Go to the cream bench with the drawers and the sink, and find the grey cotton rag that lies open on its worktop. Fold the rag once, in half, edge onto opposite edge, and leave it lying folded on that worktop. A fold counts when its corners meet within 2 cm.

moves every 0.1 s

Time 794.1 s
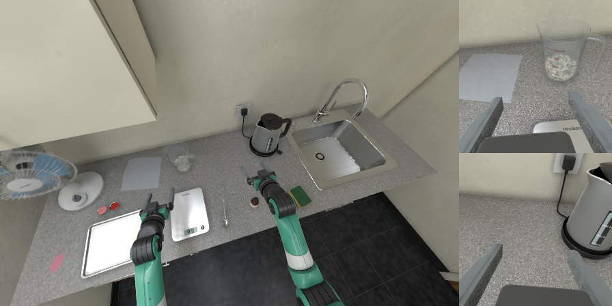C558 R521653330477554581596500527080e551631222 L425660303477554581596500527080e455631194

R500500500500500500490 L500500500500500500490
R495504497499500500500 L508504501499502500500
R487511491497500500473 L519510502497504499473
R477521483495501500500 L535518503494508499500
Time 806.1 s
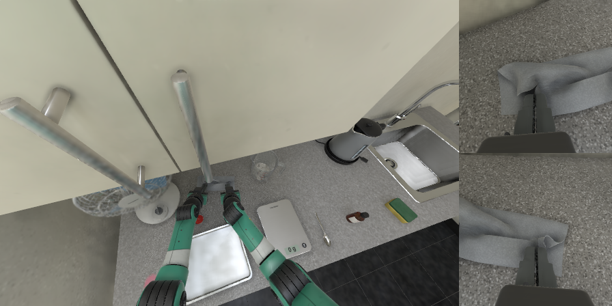C558 R494690319490573567599500515002e534623232 L466690319509573567599500487002e461613225

R500504499
R500503499501500500500
hold
hold
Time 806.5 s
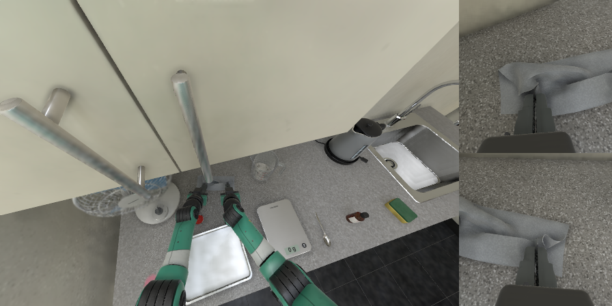C558 R494690320490572569599500515002e534623231 L465690320509572569599500487002e461613225

hold
R501503499500500500511 L500503497500500500511
R502503499500500500521 L499503497500500500521
R504503498 L497503497
R507503498499500500530 L495503497499500500519
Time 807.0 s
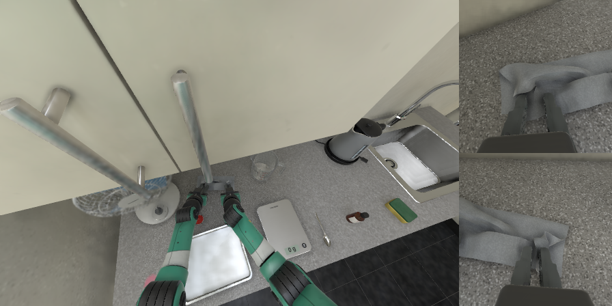C558 R494690320490571570599500515016e534623231 L465690320509571570599500487023e460613225

R509503498 L493503497
R510503498499500500510 L491503497499500500509
R512503498 L490503497
R512503498 L490503497
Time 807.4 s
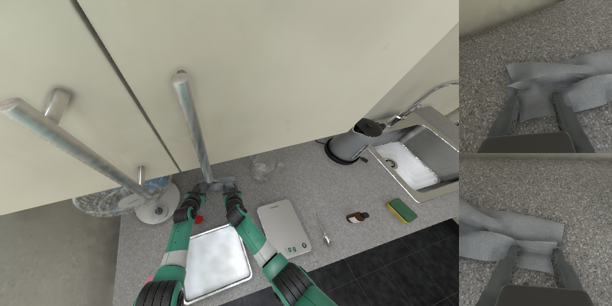C558 R497690320489571569599500515040e536624230 L463690320509571570599500487040e459613225

R511503498 L490503497
R510502498500501499500 L492502497500500500500
R508496498497501499500 L495497496497500501500
R506489496494501498500 L497490495494500501500
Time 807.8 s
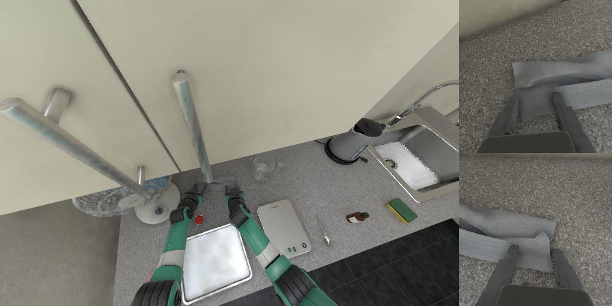C558 R499690319490571569599500515040e537626229 L460690320510571570599500487041e458613224

R503480491497500499500 L498481490496500501500
R500474485502500500500 L499474485501500500500
R500472475508499501500 L499472475507500499500
R501472464512500502500 L500472463512500498500
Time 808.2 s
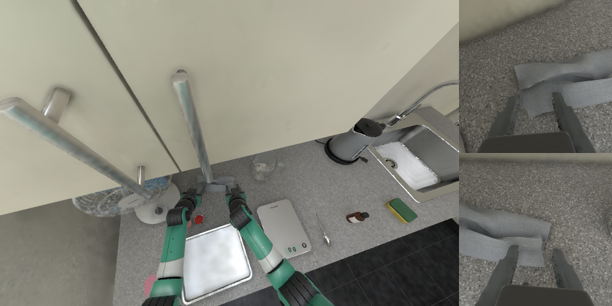C558 R500683316490572569599500514040e540628224 L460683316509572569599500487041e458621215

R501472457515500503500 L500471456516500498500
R501477455515500502500 L501477453516500498500
R501483460513500502500 L501482458513500498500
R501489474 L501489473509500499500
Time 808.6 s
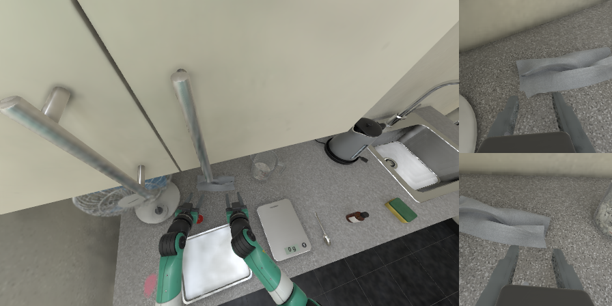C558 R500676303489561579599500515040e548633209 L460676302511561579599500487041e459631193

R500495486 L500494486
R500498495
hold
hold
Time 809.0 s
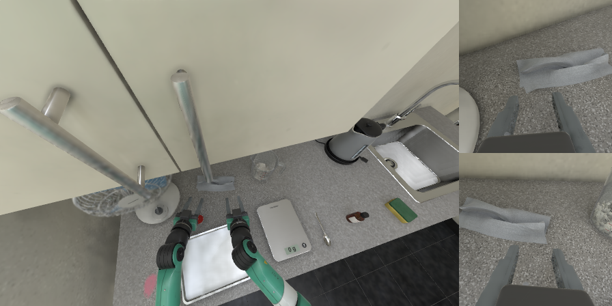C558 R500674299488558581599500515040e550634206 L460674299511557581599500487041e460633188

hold
R497497517499499500497 L503498516494499500497
R494494534497498499494 L505495532488499501494
R492491550495498499500 L507491548484498502500
R491489553494498499500 L507490550484497502500
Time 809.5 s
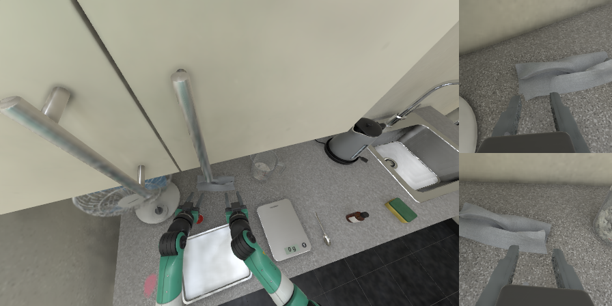C558 R499673307487560579599500516040e546633212 L461673306510564576599500488035e460630198

R494492538 L506492536488498502500
L504495520
R499498507499499500500 L502498507
R500500501
